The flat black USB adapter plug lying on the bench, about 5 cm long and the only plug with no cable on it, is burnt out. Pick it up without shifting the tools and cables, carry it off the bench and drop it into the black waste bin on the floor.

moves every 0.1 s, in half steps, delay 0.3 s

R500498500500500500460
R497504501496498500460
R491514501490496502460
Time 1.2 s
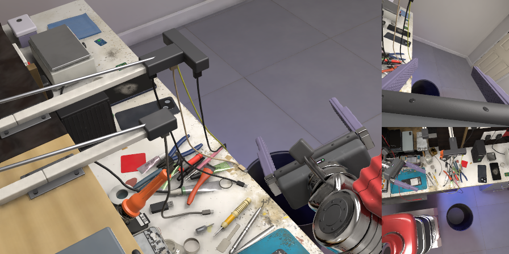C545 R534649399494528596590459518128

R483526499481492503460
R476538501473488502460
R472546499467486501460
R469550496464484503460
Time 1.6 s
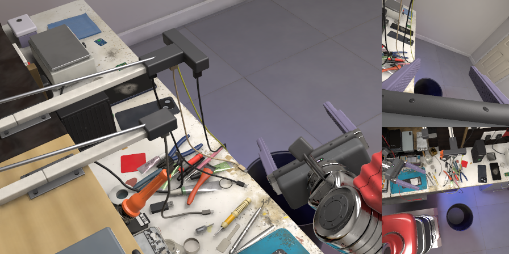C545 R533651399492533594590461521112

R466550494465482501460
R466550494465482501465
R464548492467480501500
R463548491467478501500
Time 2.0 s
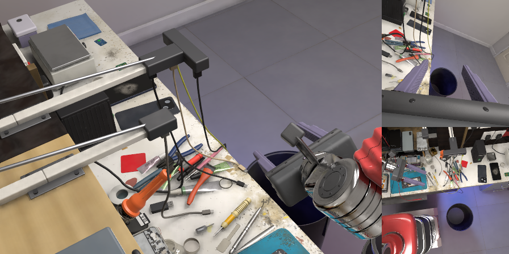C545 R527661399482553583587469539076

R463548491470476500500
R460548492471474501500
R456548492473472502500
R452548495475470503500
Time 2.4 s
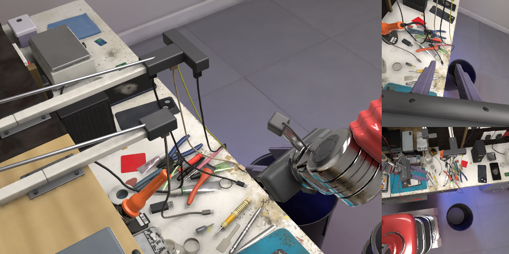C545 R519672397471571565580480557045

R446548499481466505500
R441548502486464507500
R440546508490464509500
R440542514496464509500
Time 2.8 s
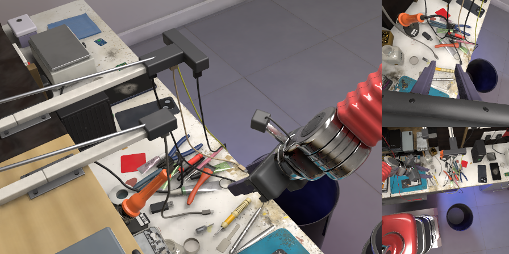C545 R509683396459580544566493574045

R445536518501468507500
R451530519505474504500
R457524521507478505500
R458520524508480506500
